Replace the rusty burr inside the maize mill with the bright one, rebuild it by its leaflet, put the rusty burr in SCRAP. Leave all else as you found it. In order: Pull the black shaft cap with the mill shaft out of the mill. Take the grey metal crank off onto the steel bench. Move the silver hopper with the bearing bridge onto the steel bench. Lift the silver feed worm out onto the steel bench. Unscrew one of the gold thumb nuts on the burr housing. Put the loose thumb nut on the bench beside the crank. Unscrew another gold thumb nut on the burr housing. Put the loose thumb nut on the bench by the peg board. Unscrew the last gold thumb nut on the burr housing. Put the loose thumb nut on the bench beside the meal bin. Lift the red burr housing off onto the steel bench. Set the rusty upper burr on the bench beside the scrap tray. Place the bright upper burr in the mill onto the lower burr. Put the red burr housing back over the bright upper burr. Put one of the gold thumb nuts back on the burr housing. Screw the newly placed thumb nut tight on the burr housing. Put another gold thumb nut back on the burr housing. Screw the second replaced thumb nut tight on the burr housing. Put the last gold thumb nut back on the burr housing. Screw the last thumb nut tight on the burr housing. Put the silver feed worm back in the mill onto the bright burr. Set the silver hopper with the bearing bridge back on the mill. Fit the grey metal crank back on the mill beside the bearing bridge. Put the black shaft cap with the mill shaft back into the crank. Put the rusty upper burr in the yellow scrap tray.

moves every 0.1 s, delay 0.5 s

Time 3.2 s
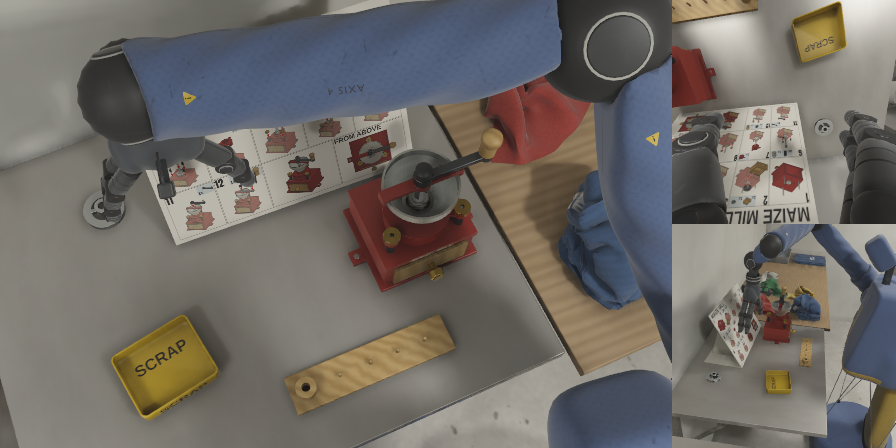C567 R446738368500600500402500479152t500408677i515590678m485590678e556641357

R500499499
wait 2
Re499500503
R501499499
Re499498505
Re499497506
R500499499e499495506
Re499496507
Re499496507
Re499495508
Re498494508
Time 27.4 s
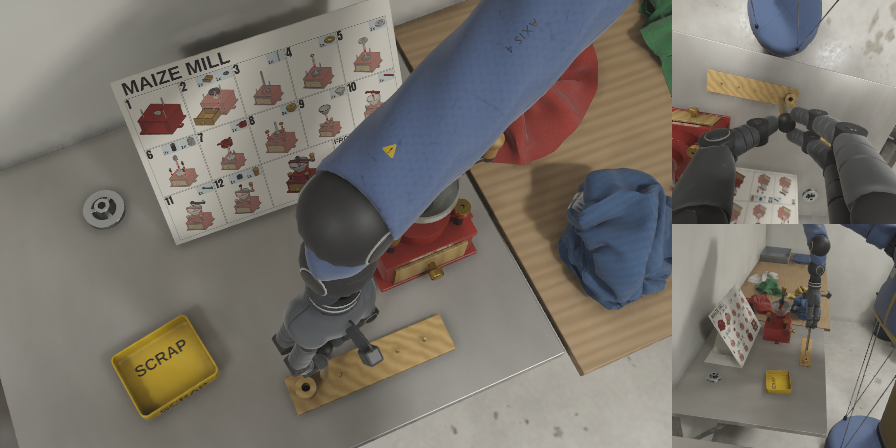C567 R493748317493600495416491446011t500483676i515517678m485514677e572614383

hold
hold
hold
hold
hold
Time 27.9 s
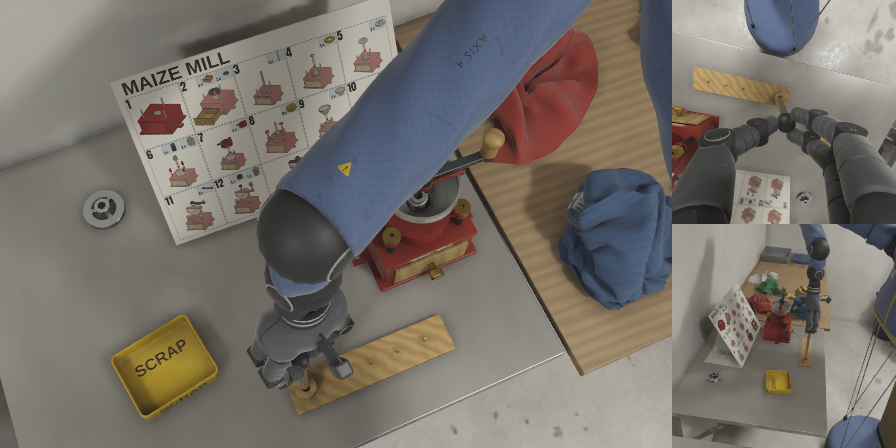C567 R487749315494600495416492446011t500483676i515517678m485514677e564614382

hold
Ri500484494m500489496
hold
R499500498
R499502498
R500504498
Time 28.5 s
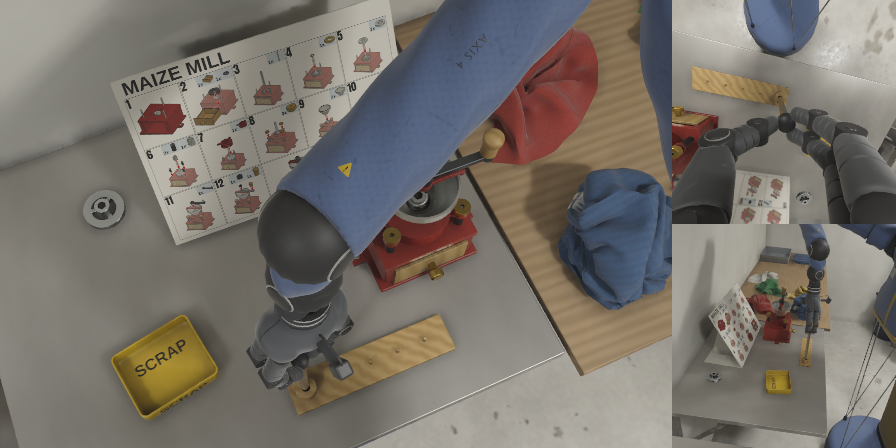C567 R487750315494600495416492446011t500483676i515517678m485514677e564615382

R500504499
R500504499
R499504498
R499504498
R499503498
R500503499
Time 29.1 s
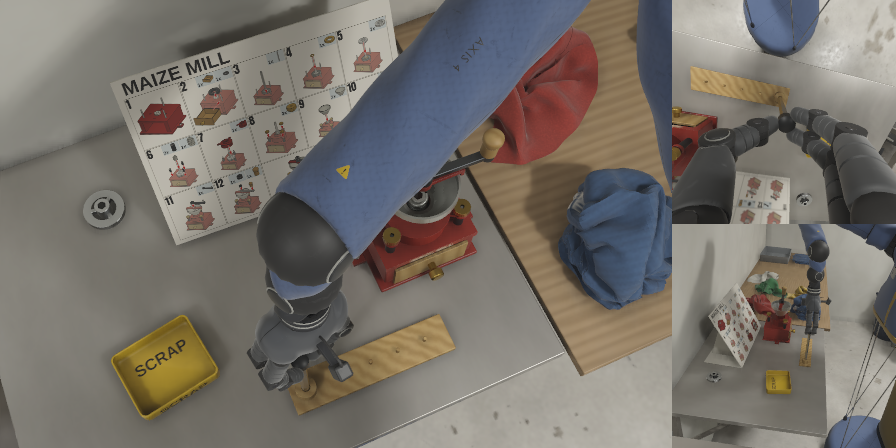C567 R487751315494600495416492446011t500483676i515517678m485514677e563616383

R500504499
R500504498
R499503498
hold
R500498498
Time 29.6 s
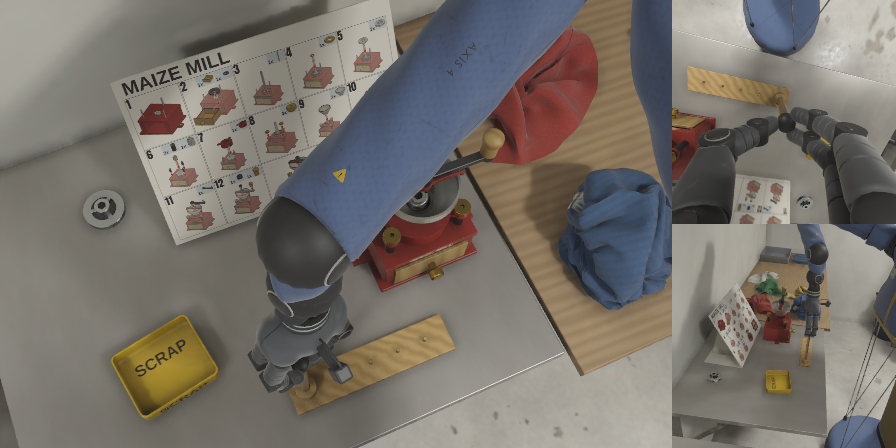C567 R487754315494600494416492446011t500483676i515517678m485514677e562618383

hold
hold
hold
hold
hold
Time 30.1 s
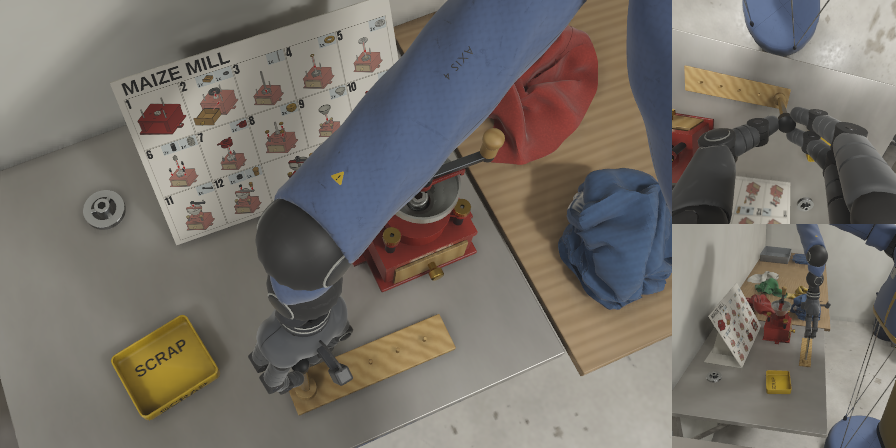C567 R487756315494600494416492446011t500483676i515517678m485514677e562620384

R499499499t500510496i500490496m500493498
Rt500502500i500498500m500499500
Rt500499500i500501500m500501500
Rt500498500i500502500m500502500
Rt500497499i500503499m500503499
Rt500494500i500506500m500508500
Rt500492500i500507500m500510500
Rt500495500i500505500
Rt500498500i500502500m500504500
Rm500501500
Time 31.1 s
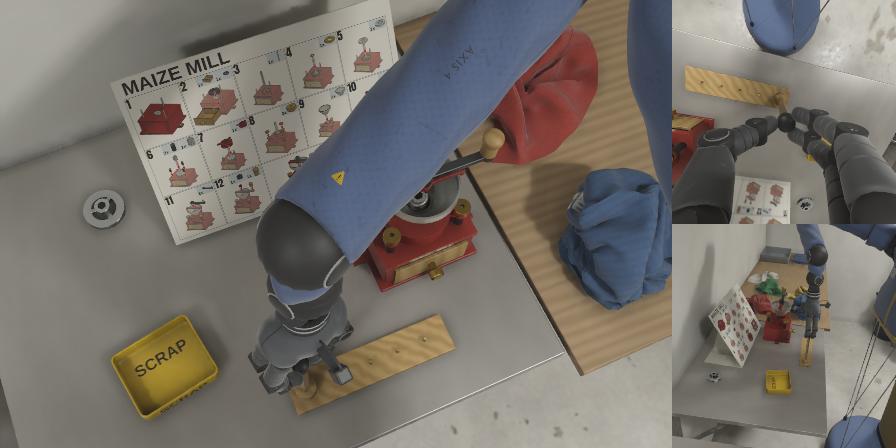C567 R487755315494600495416492446015t500481676i515519678m485516678e562620384

Rt500500501
hold
hold
hold
hold
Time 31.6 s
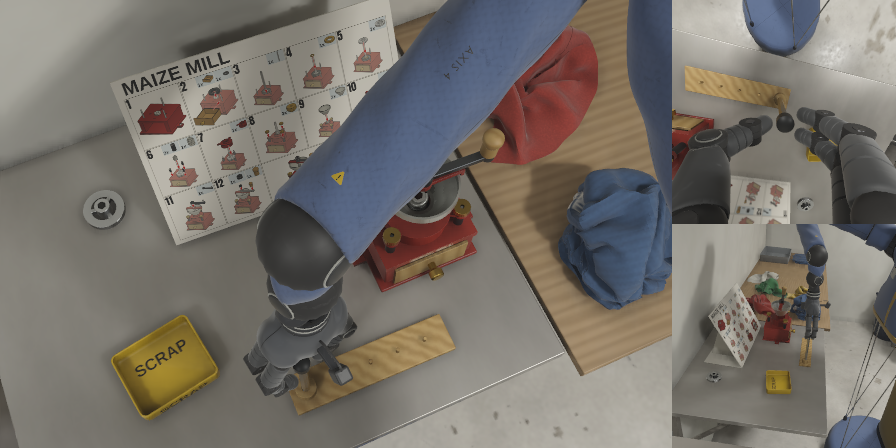C567 R487756315494600495416492446030t500473677i515526678m485526678e562620384

hold
hold
R501499499
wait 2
R499499498
hold
R499495498
R500483499
R502473501500498500500t500499500i500501500m500501500
R505470506500495500500
R511474514501490500500e530481498
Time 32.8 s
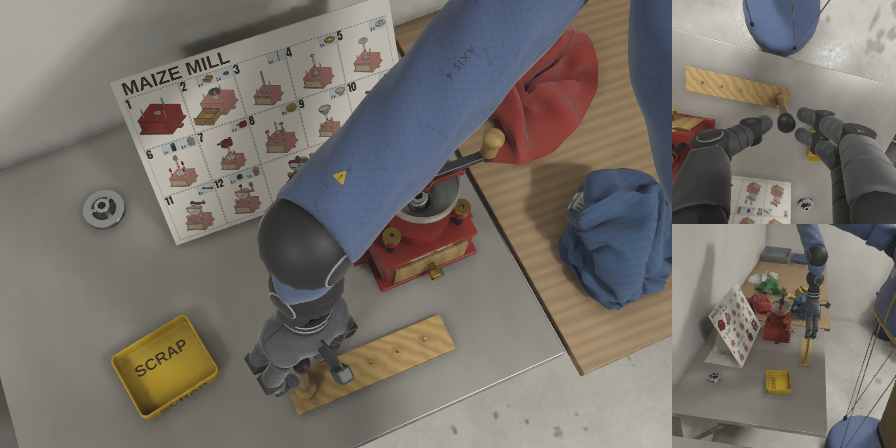C567 R487756315494600494416492446030t500473677i515526678m485526678e562620384

R518481526502482500500e540485499
R524485536502476500500e549490500
R527488541502473500500e553494500
R528487542503472500500e552493498
R528488541503472499500e548494496
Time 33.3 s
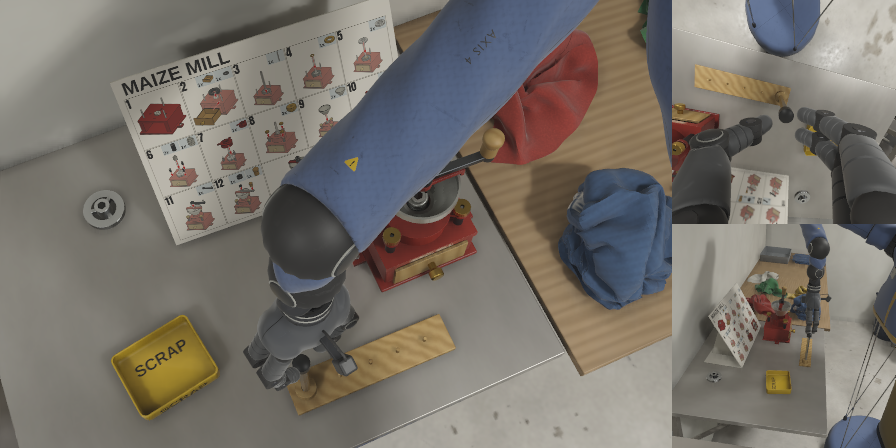C567 R488747316494600494418492444031t500473677i515526678m485526678e568614383

R528487542503472499500e547495494
R528487542503472499500e546497493
R528487542503472499500e544498493
R528487542503472499500e540497492
R528487543503471499500e537497491
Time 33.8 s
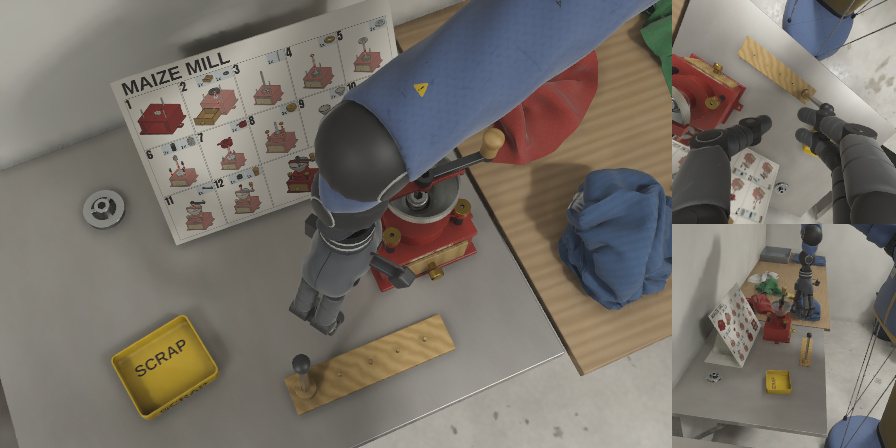C567 R501739335495600495448494415032t500472677i515527678m485527678e592608382

R528487543502471499500e535498490
R527488540502473499500e530500490
R522490533502478499500e523499492
R516492523502485499500
R507495511502492499500
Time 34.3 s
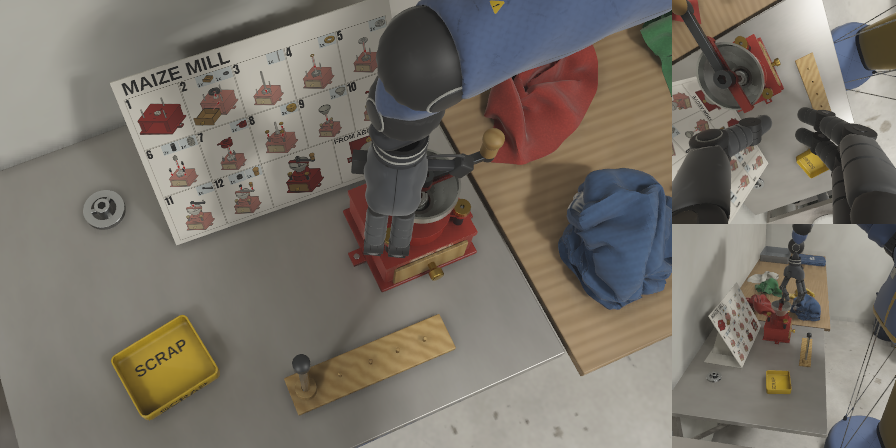C567 R516733358498600497497497400032t500472677i515527678m485527678e616605378

hold
hold
hold
hold
hold
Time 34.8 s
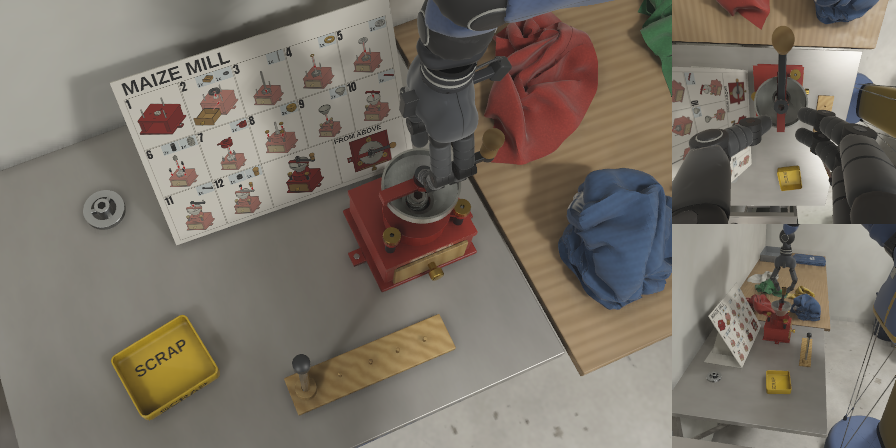C567 R529728377499600498539499408032t500472677i515527678m485527678e631604373

hold
hold
R498508498500501500500
R498517499500502500500
R498522499500502500500
R498521499500502500500
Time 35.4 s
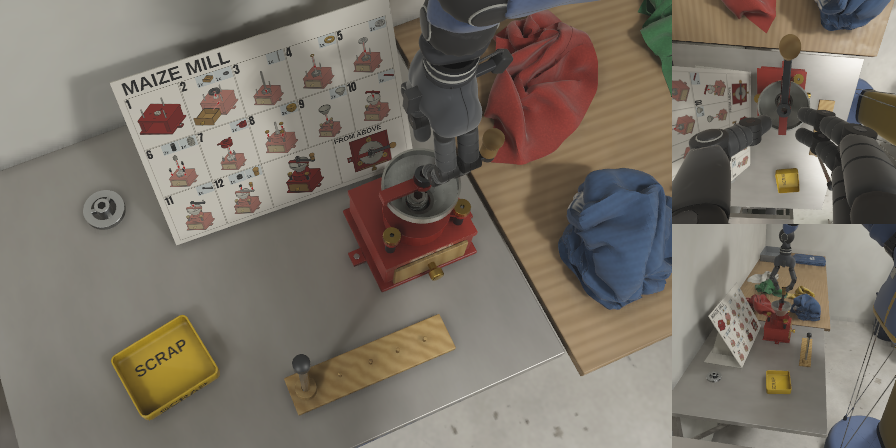C567 R530727378500600500541500409032t500472677i515527678m485527678e631604373

R499520498
R500519498
R500518498501500500500e500519507
R500515499e503523507
R500509499e504519505
